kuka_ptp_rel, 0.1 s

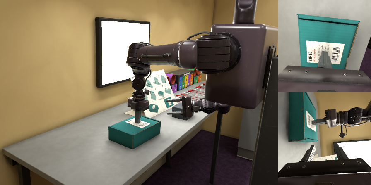R joints -8 68 -60 121 44 2 -48, 426 -176 1075, 89 43 -13, 14 1 99, 60. L joints 85 -5 -110 55 -71 6 62, 534 -38 1006, 0 0 -100, -100 0 0, 0. Torso joints 914. Base. Camera -175 902 1474, 58 -77 -25, -80 -61 3

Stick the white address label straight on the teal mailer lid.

R: PTP_REL {A1 0.00, A2 0.17, A3 0.04, A4 -0.04, A5 0.01, A6 0.06, A7 0.21}
L: PTP_REL {A1 -0.03, A2 -0.08, A3 -0.04, A4 -0.19, A5 0.00, A6 0.07, A7 -0.09}
L: GRIP(0.4)
